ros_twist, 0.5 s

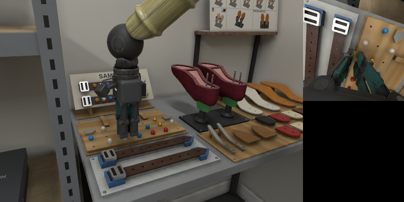R 792 32 46, 0 0 -100, 100 -4 0, 12. Camera 291 218 325, 83 -43 -35, -45 -89 2

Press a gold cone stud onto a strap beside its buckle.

twist: {linear: {x: -0.197, y: 0.031, z: -0.004}, angular: {x: 0.00, y: 0.00, z: 0.00}}
gripper: {position: 0.000}
